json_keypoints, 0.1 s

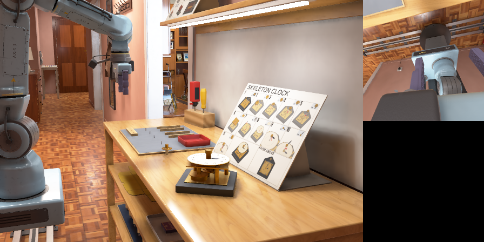R 394 76 259, 0 0 -100, 0 -100 0, 72. Base. Camera 168 -1188 387, 33 93 -19, 94 -33 0
{"arm": {"points": [394.2, 76.0, 379.3, 394.3, 122.1, 259.3, 394.3, 30.1, 259.2]}, "base": [0.0, 0.0, 0.000]}

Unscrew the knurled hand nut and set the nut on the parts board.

{"arm": {"points": [394.2, 76.0, 379.3, 394.3, 102.1, 259.3, 394.3, 50.1, 259.3]}}
